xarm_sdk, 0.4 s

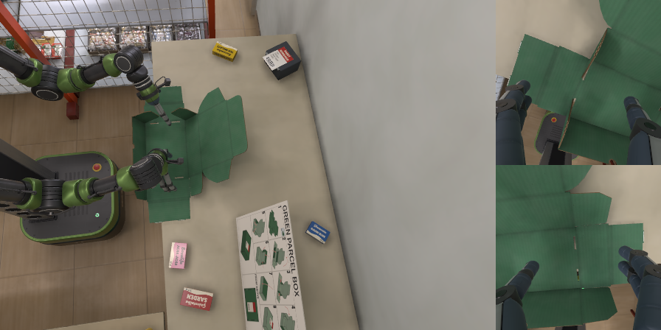R 619 -149 911, 20 -1 -98, -2 -100 1, 112, tips 0 -65 146, 12 64 147, -12 64 147. L 606 116 917, 22 1 -97, 27 -96 5, 126, tips 0 75 146, 12 -74 147, -12 -74 147. Base. Camera 749 -535 2103, 12 30 -95, 99 -14 8
right.set_servo_cartesian([618.5, -149.4, 910.9, 179.6, -11.4, -1.2])
right.set_gripper_position(757)
right.move_thumb(0.0, -65.4, 145.9)
right.move_index(11.5, 63.7, 146.9)
right.move_middle(-11.5, 64.2, 146.6)
left.set_servo_cartesian([606.1, 116.2, 917.2, 177.0, -12.5, 16.6])
left.set_gripper_position(850)
left.move_thumb(0.0, 74.8, 145.7)
left.move_index(11.5, -74.1, 146.7)
left.move_middle(-11.5, -74.1, 146.5)
base.move(0.0, 0.0, 0.0)

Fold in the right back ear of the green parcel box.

right.set_servo_cartesian([612.1, -213.8, 924.5, 180.0, -11.9, -1.3])
right.set_gripper_position(758)
right.move_thumb(0.0, -65.4, 145.1)
right.move_index(11.5, 64.0, 146.8)
right.move_middle(-11.5, 64.4, 146.5)
left.set_servo_cartesian([548.7, 62.9, 915.1, 175.6, -7.0, 35.5])
left.move_thumb(0.0, 75.5, 145.7)
left.move_index(11.5, -73.6, 146.8)
left.move_middle(-11.5, -73.8, 146.6)
base.move(-0.2, 0.0, 0.0)
